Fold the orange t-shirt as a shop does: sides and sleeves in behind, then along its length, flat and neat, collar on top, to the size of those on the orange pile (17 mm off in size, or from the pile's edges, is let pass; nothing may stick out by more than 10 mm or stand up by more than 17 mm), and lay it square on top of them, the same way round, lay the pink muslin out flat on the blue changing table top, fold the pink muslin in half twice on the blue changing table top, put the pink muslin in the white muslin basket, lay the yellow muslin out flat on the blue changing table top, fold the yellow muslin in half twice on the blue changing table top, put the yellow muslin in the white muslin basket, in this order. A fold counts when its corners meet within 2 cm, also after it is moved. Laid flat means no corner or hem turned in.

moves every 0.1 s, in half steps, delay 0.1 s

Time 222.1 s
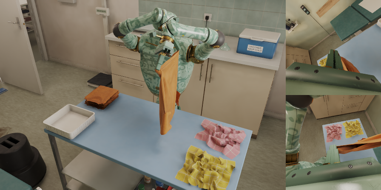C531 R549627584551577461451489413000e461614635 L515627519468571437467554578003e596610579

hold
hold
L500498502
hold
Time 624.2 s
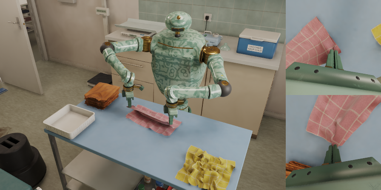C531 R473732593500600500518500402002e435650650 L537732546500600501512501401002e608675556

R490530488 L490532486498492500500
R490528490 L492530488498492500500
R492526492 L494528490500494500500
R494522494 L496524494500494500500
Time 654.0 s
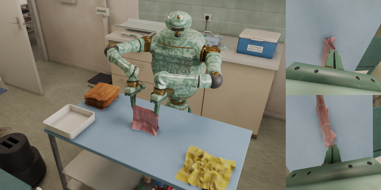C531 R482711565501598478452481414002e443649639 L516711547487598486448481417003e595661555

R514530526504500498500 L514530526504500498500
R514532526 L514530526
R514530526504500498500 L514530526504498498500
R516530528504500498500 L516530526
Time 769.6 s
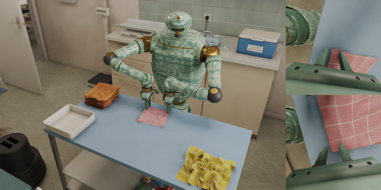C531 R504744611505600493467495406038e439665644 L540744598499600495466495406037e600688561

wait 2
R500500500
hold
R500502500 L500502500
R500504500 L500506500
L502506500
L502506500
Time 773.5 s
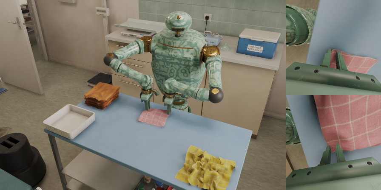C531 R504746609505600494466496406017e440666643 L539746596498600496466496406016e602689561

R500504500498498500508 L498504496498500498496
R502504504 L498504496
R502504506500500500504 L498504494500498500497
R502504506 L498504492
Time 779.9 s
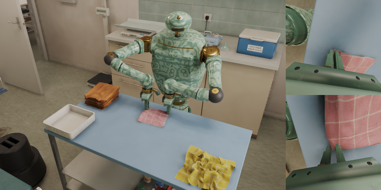C531 R502746610498600491472491404016e441664641 L538746595498600495466495406006e601688561

L500502500
R500504500500502500500 L500504500
hold
R500504500500500500496 L500504498
R498504498498500502500
R498504496498500502492
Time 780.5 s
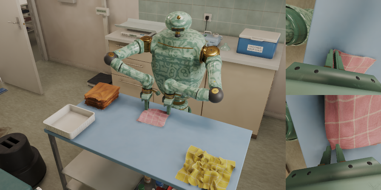C531 R502746610498600491472491405017e441664641 L538746595498600495466495406006e601688561

R498504494
R498504494
R498504492498500500500
R498504494498500500495
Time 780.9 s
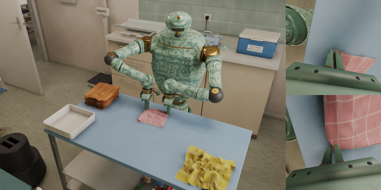C531 R502746609497599490472490405011e441664641 L538746595498600495466495406006e601688561

R498504496500500500495 L500506500
R498504496
R498504496 L500504498
hold
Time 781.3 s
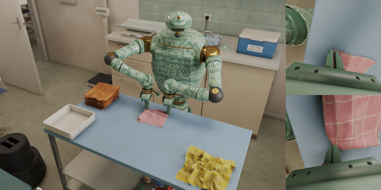C531 R501746608498599490472490405002e441664641 L538746595498600495467495406006e601688561

R498504498
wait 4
R498498496502502500500 L500498498504500498497
R496492496506504498500 L498490496506500498500
R496484494510504496500 L498484492508500498500
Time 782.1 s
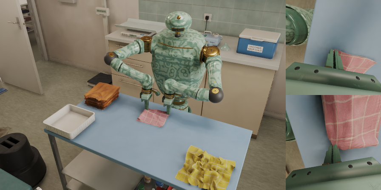C531 R501745608498600492470492405002e441664641 L538745594499600498466497406004e602688561

R498478494510504494495 L498478492508500498500
R498474494510502494500 L498472492510500498500
R498472492512502492500 L498472492510500498500
R496472490512504492500 L498474492510500498500
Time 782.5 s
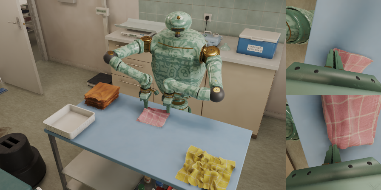C531 R501741606502600499469500405002e440662642 L538740593500600503466503406004e602686560

R498474492512504492500 L496476494510500498500
R498476494510502494500 L496478494508500498500
R498480494506502496500 L498482496506500498500
R500488496504500498500 L500490498
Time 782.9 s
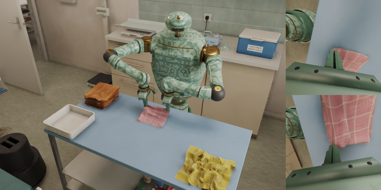C531 R500736605507600507467509406002e440659642 L537736591502600510466510406004e603684559

R500496500502500498500
hold
hold
hold
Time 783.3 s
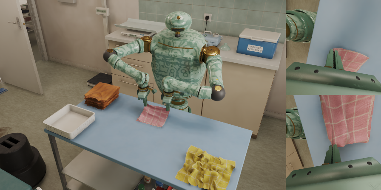C531 R500735604509599508467510406002e440659642 L537735591502599511466511406004e603683559

hold
R500492496 L500490496
R498482492 L498482492
R496476488 L494476488500502500500
R494476488500502502500 L494474488
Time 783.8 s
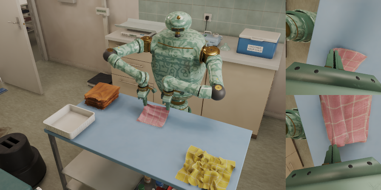C531 R500732603509599508467510406002e440658642 L536733589502599511466511406004e603682558

R494472486 L494472486
R494472486 L494472486
R494470484 L492470484500502502500
R492470482500502500500 L490468480
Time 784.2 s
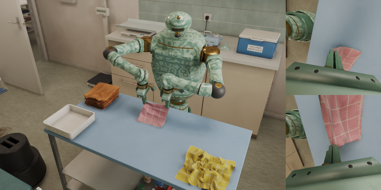C531 R498727600508599508466510407002e440654642 L535727586502599511465511407004e602678557

R492468480498502500500 L490468478
R490466478 L490468476496500500500
R488466476496502502500 L488466474494502502500
R488466472494502502500 L486464472
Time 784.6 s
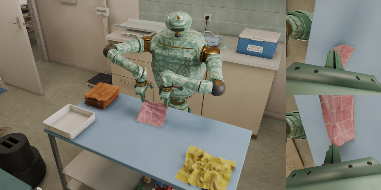C531 R496720595508599507465509407002e441650641 L533720581501600509465509407004e601673556

R488466470494502502500 L486464470496502502500
R486466470496500502500 L486466468494502502500
R484464470494500502500 L484466466492500502500
R484464468492502504500 L484464466492500504500
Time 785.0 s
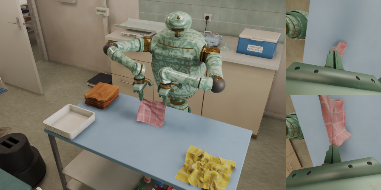C531 R493713589506600503464505407002e442646641 L530713574500600505463505407004e599667555

R482464466490502504500 L482464466490502504500
R482466466488502504500 L482464464488502504500
R482466466488502506500 L480466464488502506500
R482466466488502506500 L480468464488502506500
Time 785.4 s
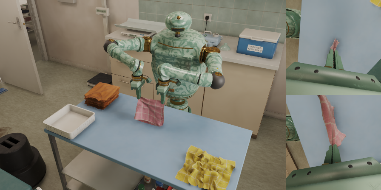C531 R489705580503600494462496407002e443641641 L525704566497600497462496408004e597659555

R482464464488502506500 L480466462486502506500
R480464462486502506500 L480466460486502506500
R480466464486502506500 L480466460488502506500
R480468464486502506500 L480468462488502506500
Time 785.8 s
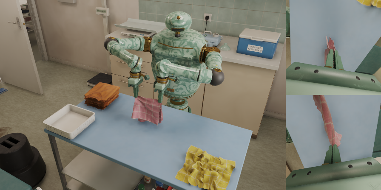C531 R485698573499599486462487409002e444638641 L521698558493599489461487409004e596655555

R480470464488502504500 L478470464488500506500
R478472462488502504500 L478472462486500506500
R478476462488502506500 L478478460488502504500
R480480464488500506500 L480482462490502504500
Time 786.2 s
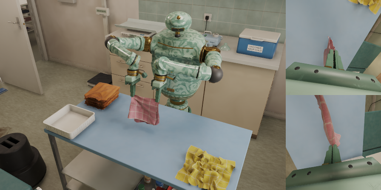C531 R480692564495597477461477411002e446635640 L516692549489597480461477411004e593650556

R480484464490500504500 L480482464490500504500
R480486464490502504500 L478484462490500506500
R480486466492502504500 L478486464490502504500
R480488466492500504500 L480488466492502504500
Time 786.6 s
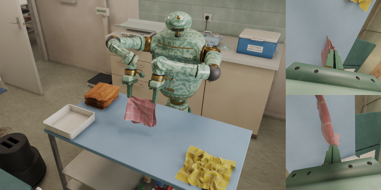C531 R476689557492595471461470413002e447635638 L512689541486596474461471413004e591649556

R482488468492500504500 L482488468492500504500
R482490468492502504500 L482490468492500504500
R484490470492502504500 L482490468492500504500
R484494472492500504500 L484492470492500504500
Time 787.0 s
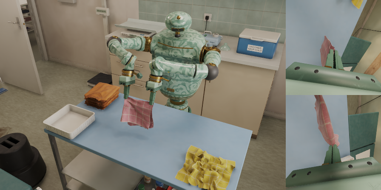C531 R472687549490593466461464415002e450635636 L507687533484594469462465415004e587648557

R486494474494500502500 L486494474494502504500
R486494476494500502500 L486496476494502502500
R488496478494500502500 L486496476494500502500
R488498482496502502500 L488496480494500502500
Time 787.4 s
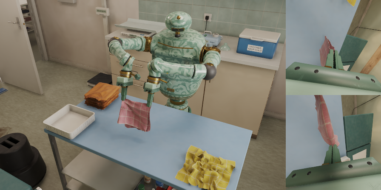C531 R469686544488592462462461416002e451636634 L504686528482592465461461416004e585648558

R492498488 L494498488
R498498496498500502500
hold
hold
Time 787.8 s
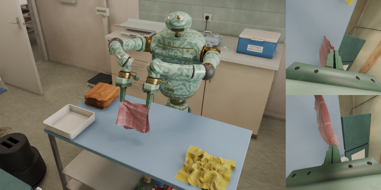C531 R468686542487591461462459417002e452636633 L503686526481591464462459417004e584648558

L500498502
hold
hold
hold
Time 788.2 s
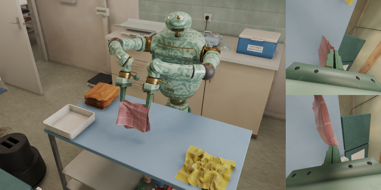C531 R468686542487591461462459417002e452636633 L503686526481591464462459417004e584648558

hold
hold
hold
hold
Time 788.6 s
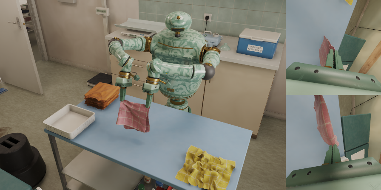C531 R468686542487591461462459417002e452636633 L503686526481591464462459417004e584648558

hold
hold
hold
hold
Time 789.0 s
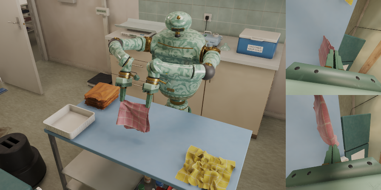C531 R468686542487591461462459417002e452636633 L503686526481591464462459417004e584648558

hold
hold
hold
hold
hold
